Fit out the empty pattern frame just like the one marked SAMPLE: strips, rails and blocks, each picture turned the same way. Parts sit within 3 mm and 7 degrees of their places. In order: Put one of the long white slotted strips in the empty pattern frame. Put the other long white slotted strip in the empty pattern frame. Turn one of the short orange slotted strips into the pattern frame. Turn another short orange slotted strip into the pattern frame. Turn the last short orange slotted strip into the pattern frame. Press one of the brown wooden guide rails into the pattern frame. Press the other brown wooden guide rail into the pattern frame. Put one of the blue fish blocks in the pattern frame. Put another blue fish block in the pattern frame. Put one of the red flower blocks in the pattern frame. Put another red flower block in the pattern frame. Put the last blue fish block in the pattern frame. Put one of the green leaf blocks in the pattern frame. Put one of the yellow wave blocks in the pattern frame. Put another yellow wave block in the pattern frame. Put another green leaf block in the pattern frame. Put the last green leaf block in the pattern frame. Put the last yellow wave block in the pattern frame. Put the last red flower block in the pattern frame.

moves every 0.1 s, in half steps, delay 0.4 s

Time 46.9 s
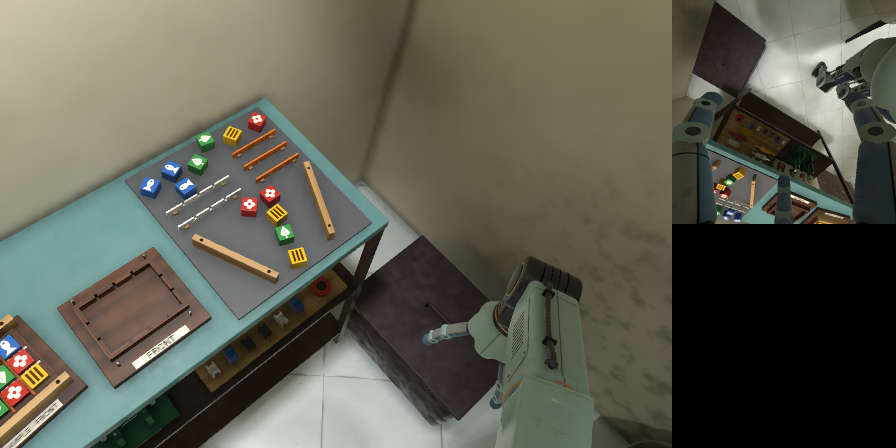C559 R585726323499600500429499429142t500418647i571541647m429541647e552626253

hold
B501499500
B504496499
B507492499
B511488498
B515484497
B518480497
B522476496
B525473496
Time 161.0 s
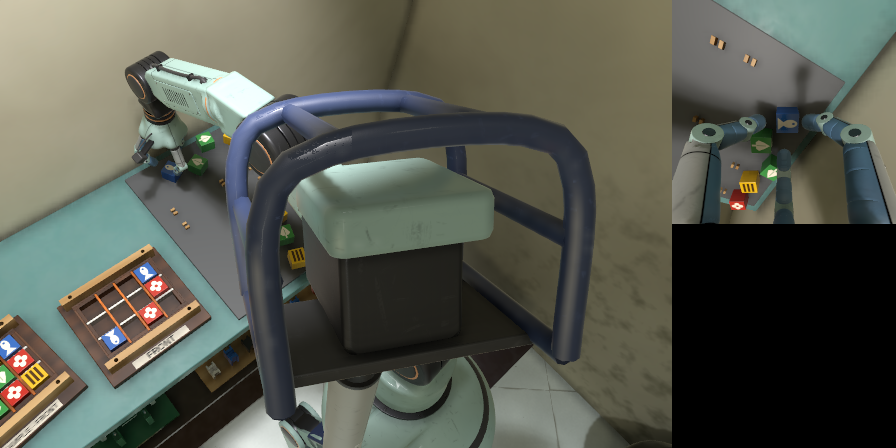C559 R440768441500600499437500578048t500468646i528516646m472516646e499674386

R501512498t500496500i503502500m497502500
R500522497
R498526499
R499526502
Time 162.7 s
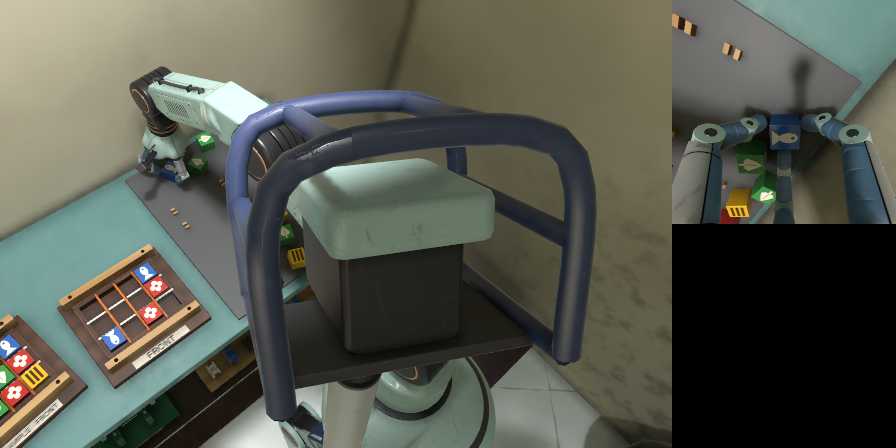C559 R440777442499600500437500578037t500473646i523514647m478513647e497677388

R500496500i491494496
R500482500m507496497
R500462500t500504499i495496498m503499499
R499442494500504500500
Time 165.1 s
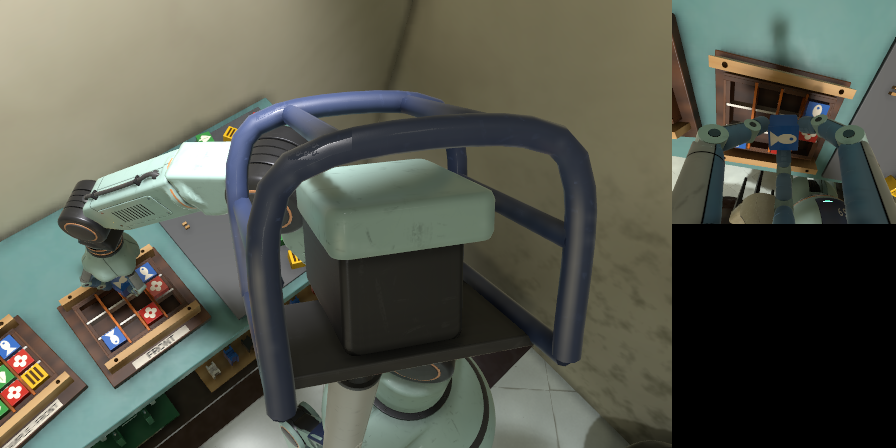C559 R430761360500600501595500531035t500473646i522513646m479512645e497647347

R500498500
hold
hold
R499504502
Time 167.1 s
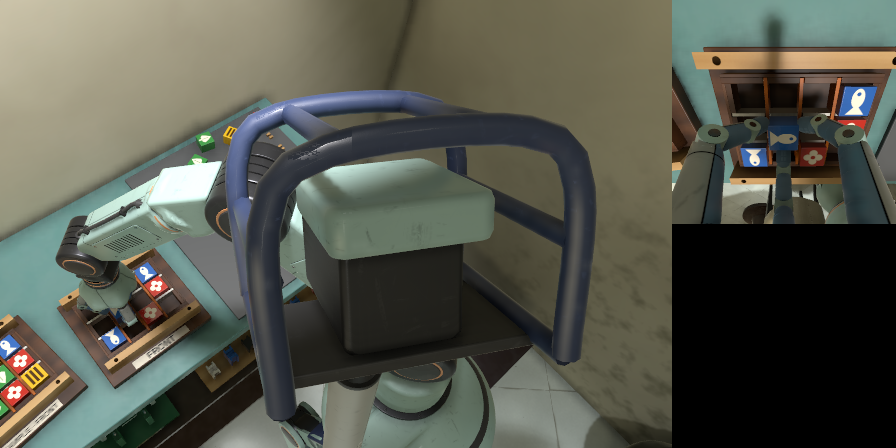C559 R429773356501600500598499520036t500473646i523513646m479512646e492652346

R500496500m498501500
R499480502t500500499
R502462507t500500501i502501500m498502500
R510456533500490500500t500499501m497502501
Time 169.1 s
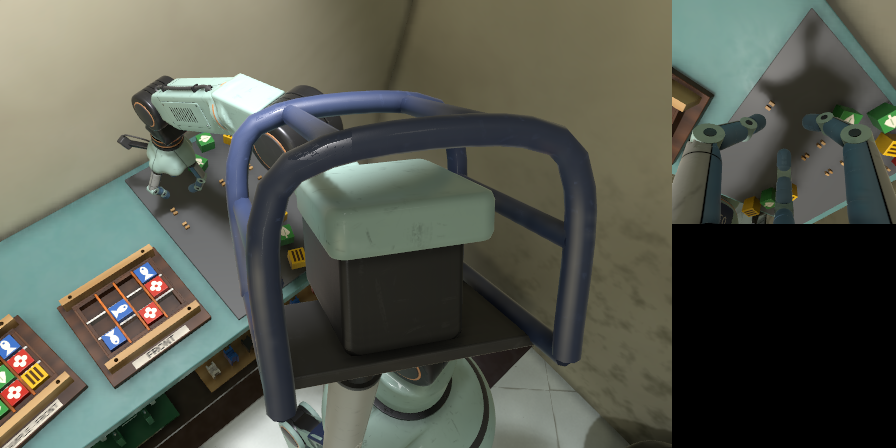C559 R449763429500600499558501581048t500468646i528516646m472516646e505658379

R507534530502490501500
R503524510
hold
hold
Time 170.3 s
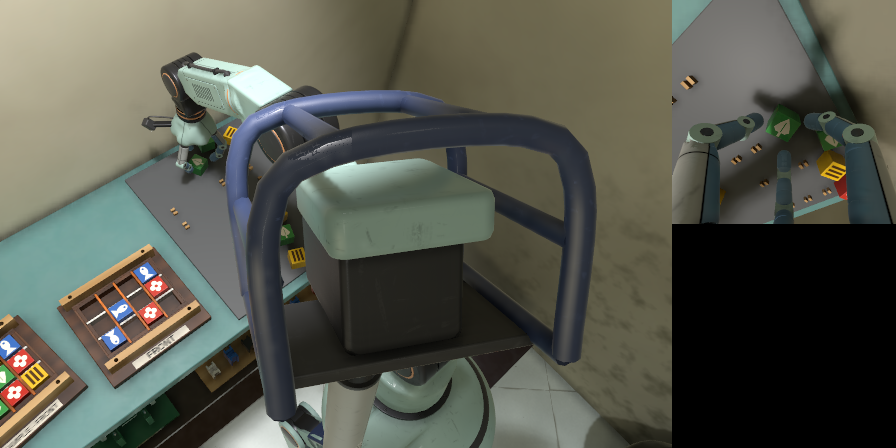C559 R454774448500600500541500591055t500464646i530518646m470518646e504671390

hold
hold
Rt500506500i495497500m505497500
Rt500512500i490494500m510494500
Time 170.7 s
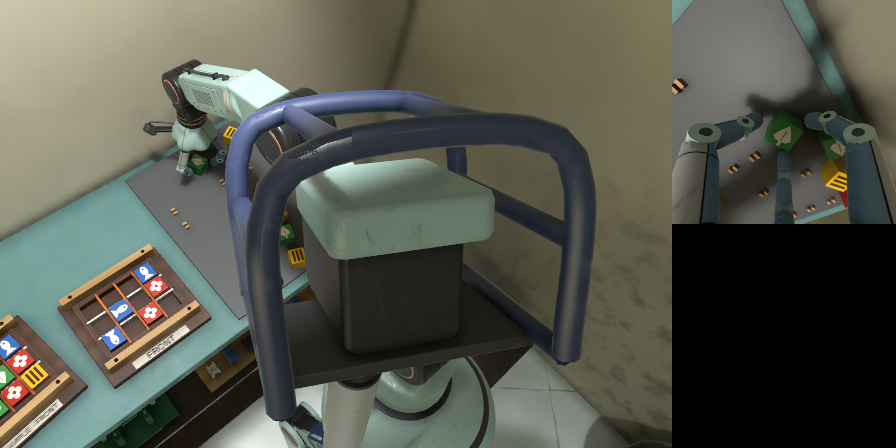C559 R454777448500600500541500591055t500464646i531518646m469518647e504673391

Rt500512500i490494500m510494500
Rt500502499i496498499m504498499
Rt500504498i493496497m507496497
Rt500507497i489494495m511494495
hold
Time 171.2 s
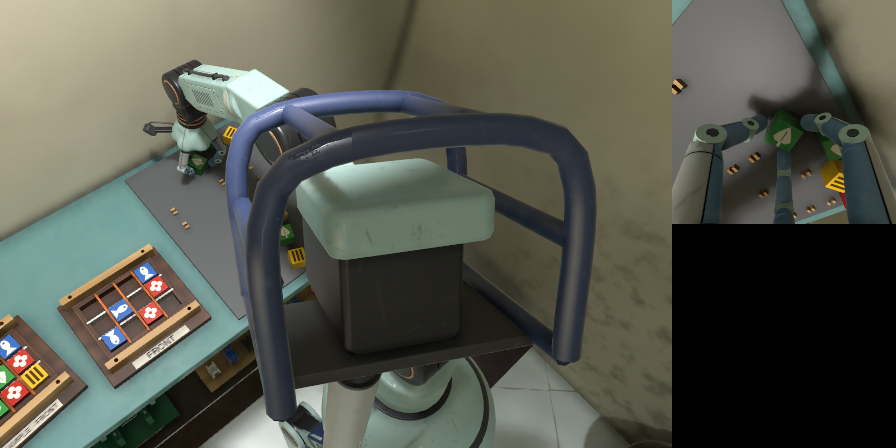C559 R454777448500600500541500591038t500474647i524513647m476514647e504673391

R500498500
R500492500
R500474500
R501456498
R499438494500498500500
R494432485500494500500
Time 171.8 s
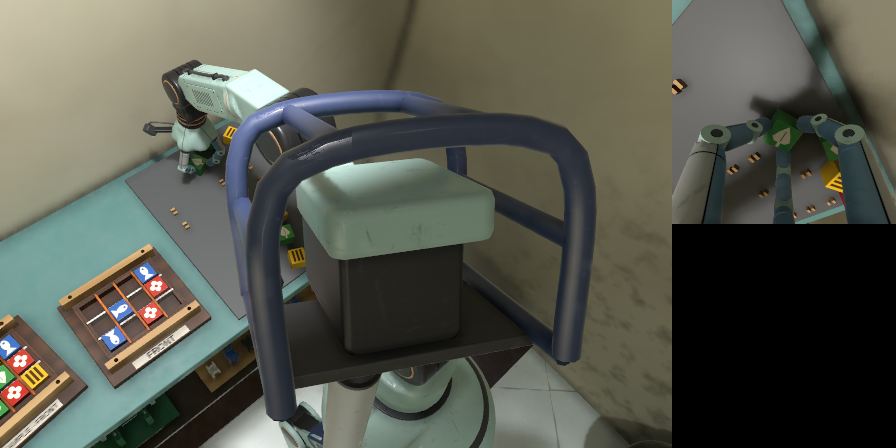C559 R454777448500600500541500591035t500475646i523512646m477512646e504672391

R481446455500484500500
R468468423498472499500
R461486403498466499500
R457496395500464500500
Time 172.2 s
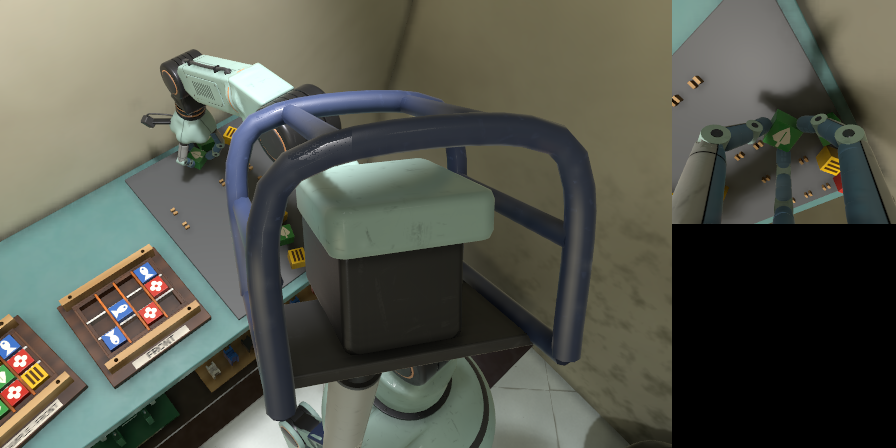C559 R454766447500600500540500592035t500475646i523512646m477512646e506666387

R457500395500462500500
R455500393498462499500
R457500392498462499500
R457498392500462500500
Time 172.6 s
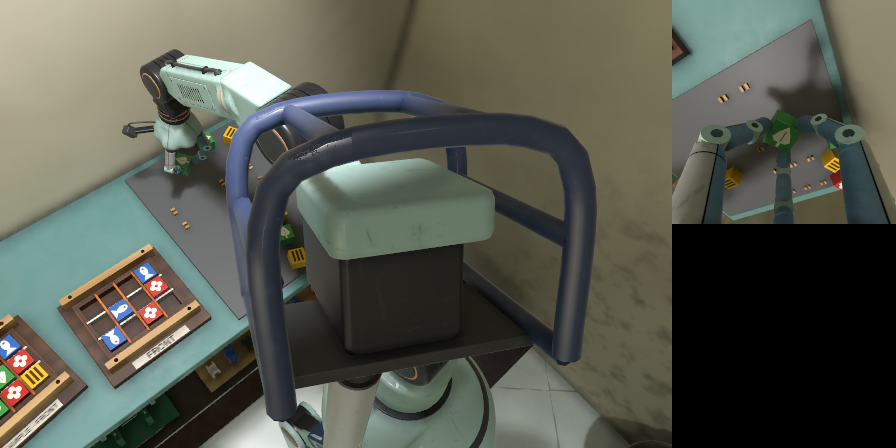C559 R445760427500600500516500599035t500475646i523512646m477512646e504657377

R457500392500462500500
R455500393497462500500i489496496m511496496
R455500393497462500500
R458500393500462500500
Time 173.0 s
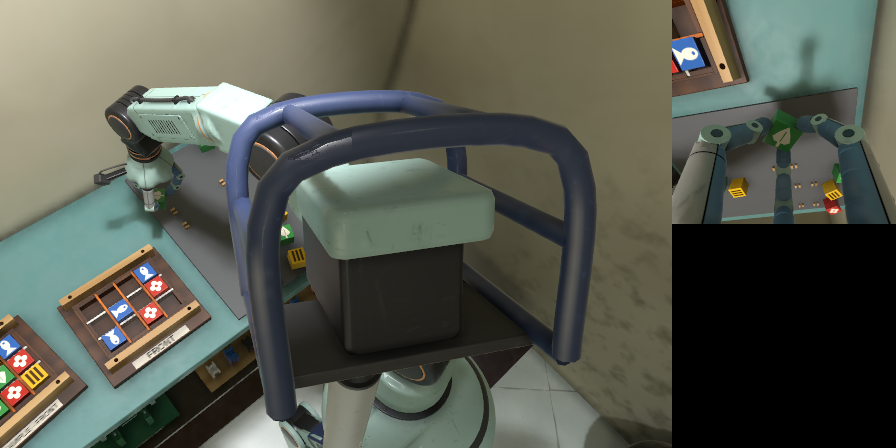C559 R435760404500600501486499599035t500475646i523512646m477512646e500653366

R457500392500462500500
R457502392499462502500
R461508403497466500500
R466518416498470499500
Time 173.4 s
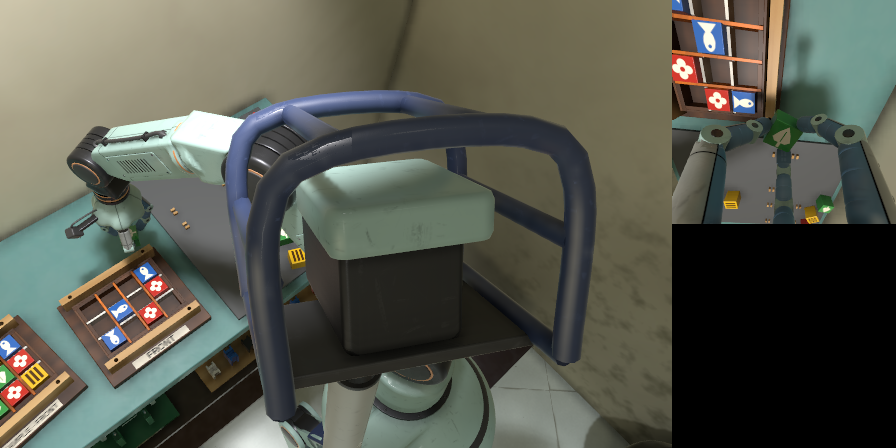C559 R426760384500600500462500592035t500476646i523512646m477513646e495652356

R478532446500480500500
R489538474499492502500
R496524492499498502500
R500508500
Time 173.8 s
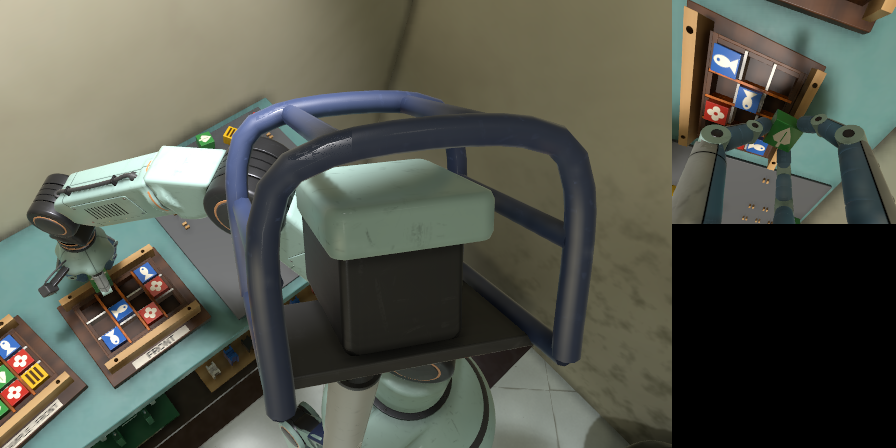C559 R417761362500600500438500579035t500476646i523512646m477513646e489655347

hold
hold
R498504499499500502500
R498508499
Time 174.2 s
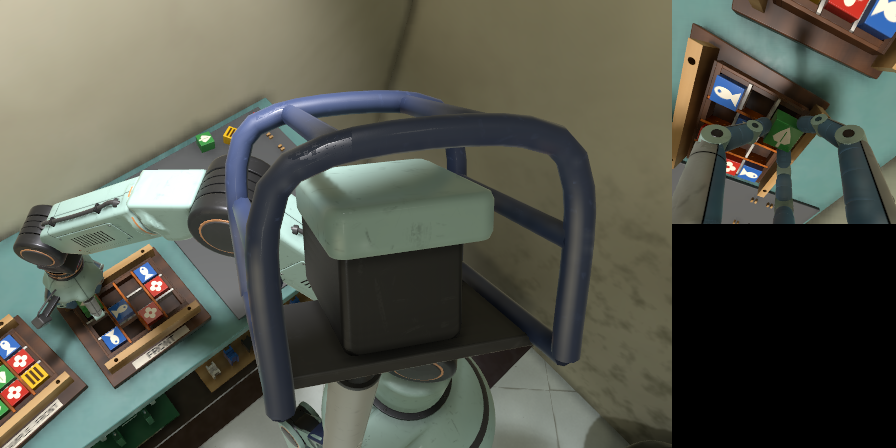C559 R415767356500600500433500575035t500476646i523512646m477513646e487657346

R498510499
R500510500
R500508500
R500508500
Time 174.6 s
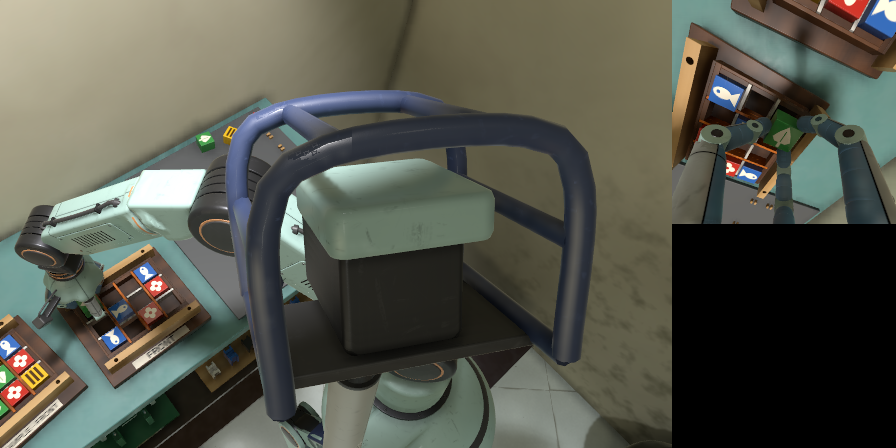C559 R415768356499600500433500575035t500476646i523512646m477513646e487658346

R500510500
R500510500
R500506500
hold
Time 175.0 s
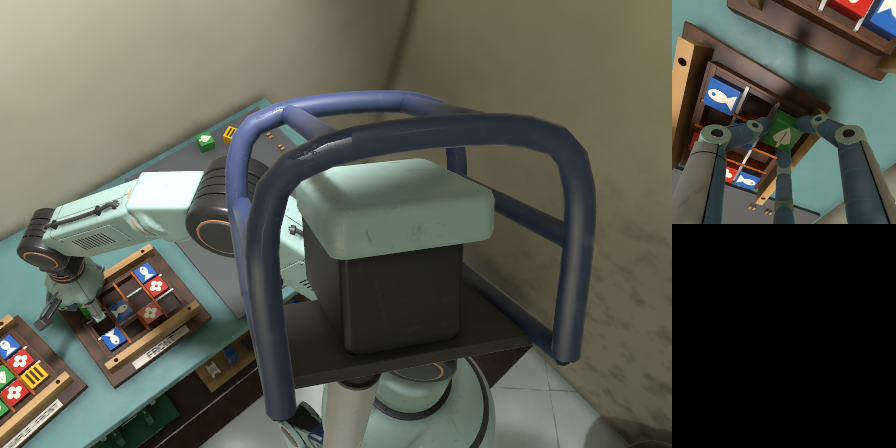C559 R415770356499600500433500575035t500476646i523512646m477513646e486659346

hold
R500508500t500504498i492498497m508497497
R500512500t500501499i497499499m503499499
R500510500t500499500i501500500m499501500
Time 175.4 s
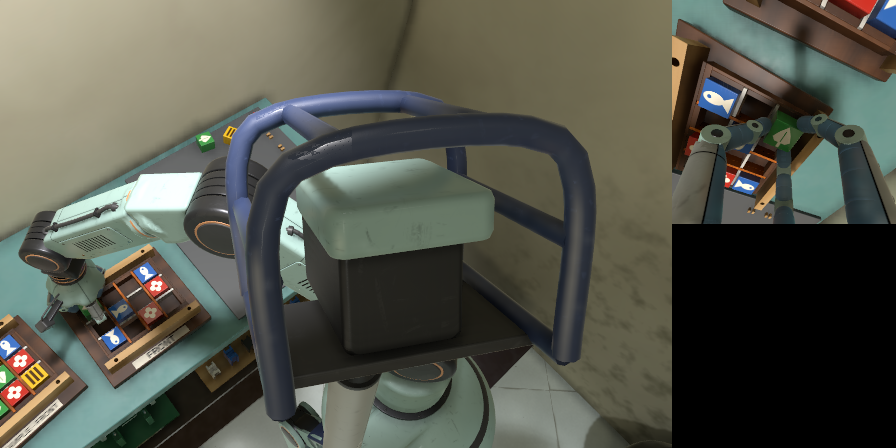C559 R414771356499600500433500575035t500476646i523512646m477513646e486659346

R500506500t500497500i503501500m497502500
R500502500t500496500i503502500m496502500
R500496500i503502500
R502478501
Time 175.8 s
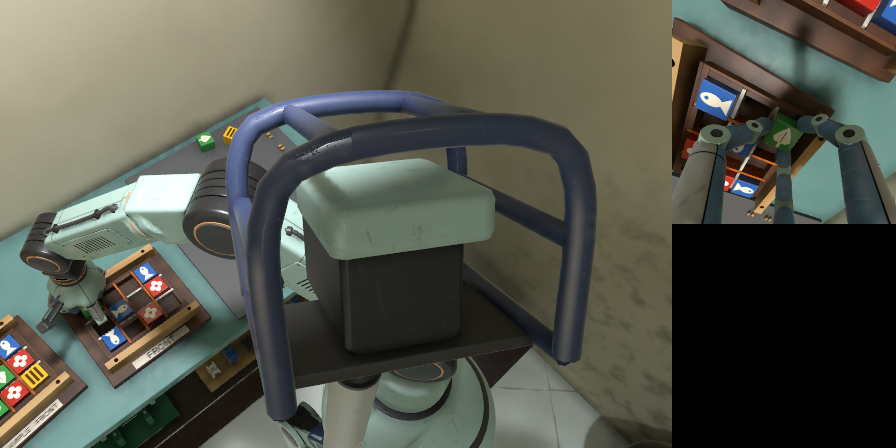C559 R414773356499600500433500575036t500475645i523513646m477513646e485660346

R508458503t500498500i501501500
R538454513500510500500t500498501m499501501
R571462526500520500500t500498501
R597478538500526500500t500498501i501501501
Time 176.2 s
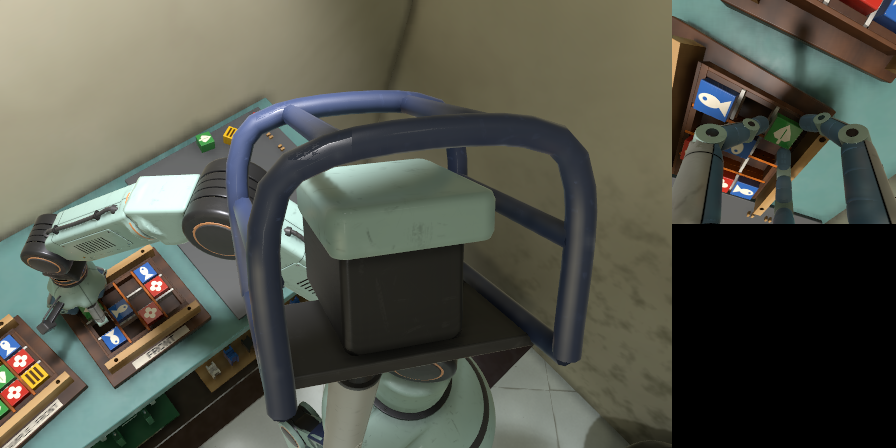C559 R415771356499600500433500575044t500471645i527515646m473515646e486659346

R609492542500530500500
R615498544498532499500
R613500543500532497500
R615500544500532497500
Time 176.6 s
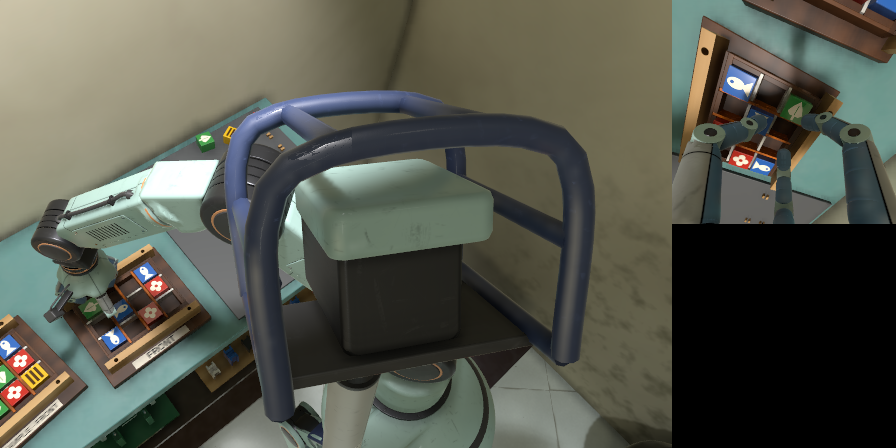C559 R425764360498600500441499581047t500469646i527515646m472516647e497648348

R616500543500532497500
R616500543501532498500
R615500544501532498500
R615500544500532497500
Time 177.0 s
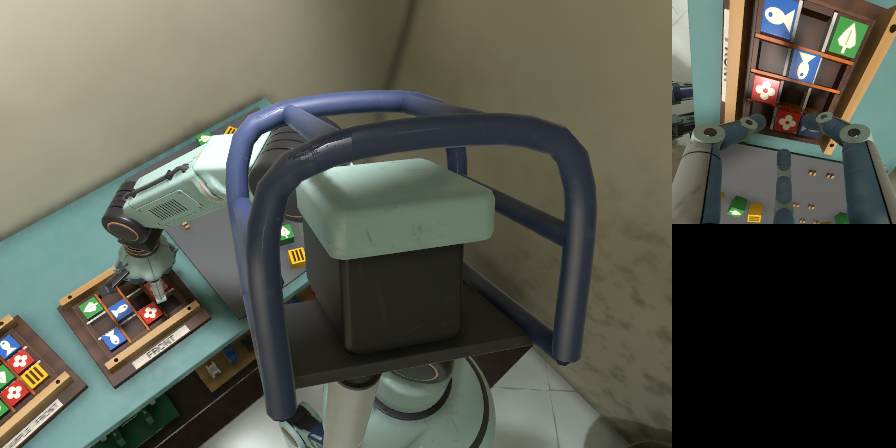C559 R450763369498600500462500593049t500468647i528516647m472516647e511638352

R613500543500530497500
R616500546500532497500
R616502546501532498500
R609506542501530498500
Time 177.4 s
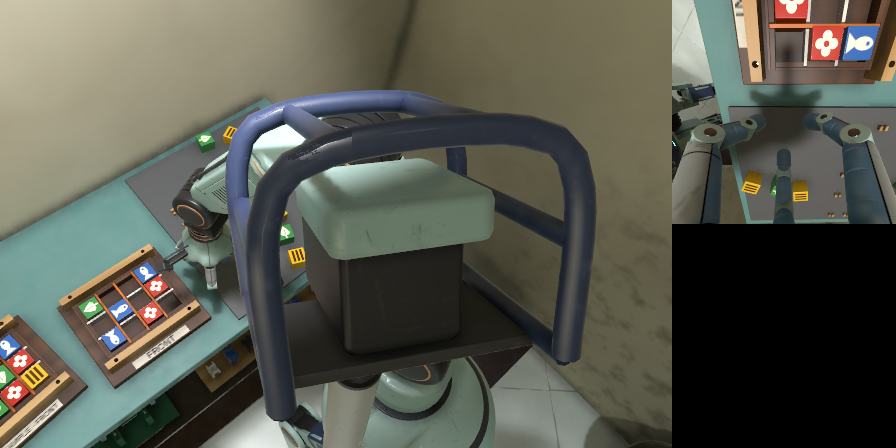C559 R476763378498600500486500599049t500468647i528516647m472516647e525631353

R598514537500526497500
R565528527501518496500
R534536515502510497500
R512524507
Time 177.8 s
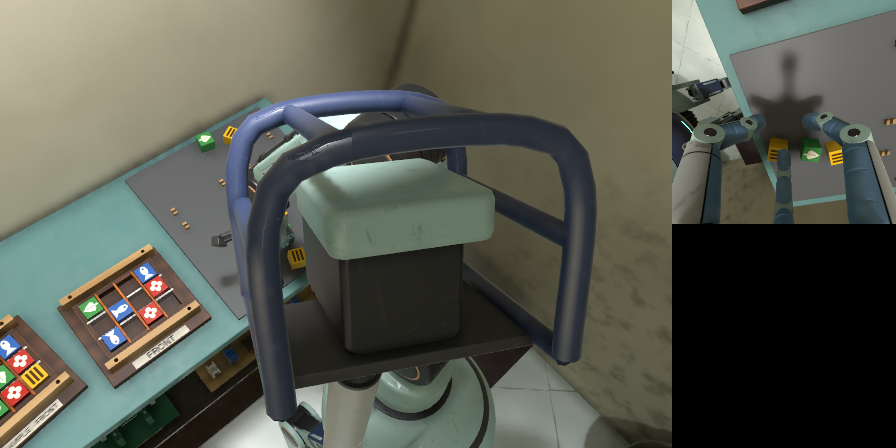C559 R501764386498600500509500600049t500468647i528516647m472516647e536628354

hold
hold
hold
R497512500
